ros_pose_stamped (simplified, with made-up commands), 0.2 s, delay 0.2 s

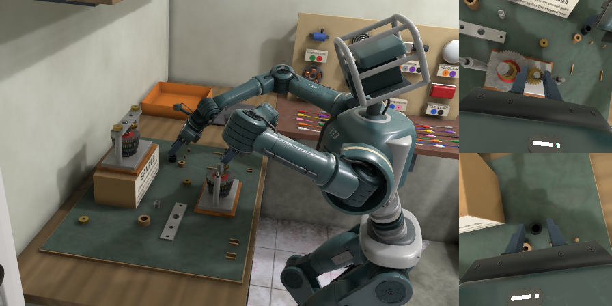R 665 -122 60, 56 7 -82, 13 -99 1, 44. L 442 20 131, 56 7 -83, 12 -99 0, 32. Base. Camera 134 1255 825, 20 -86 -46, -96 -27 8
right_pose: {position: {x: 0.6651, y: -0.1221, z: 0.0598}, orientation: {x: -0.953, y: -0.063, z: -0.296, w: 0.016}}
right_gripper: {position: 0.0438}
left_pose: {position: {x: 0.4416, y: 0.0201, z: 0.1306}, orientation: {x: -0.954, y: -0.058, z: -0.292, w: 0.017}}
left_gripper: {position: 0.0320}
base: {forward: 0.0000, left: 0.0000, turn_left: 0.000}

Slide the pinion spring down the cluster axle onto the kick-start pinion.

right_pose: {position: {x: 0.6651, y: -0.1222, z: 0.0597}, orientation: {x: -0.953, y: -0.062, z: -0.296, w: 0.016}}
left_pose: {position: {x: 0.4418, y: 0.0199, z: 0.1373}, orientation: {x: -0.955, y: -0.058, z: -0.292, w: 0.019}}
left_gripper: {position: 0.0288}
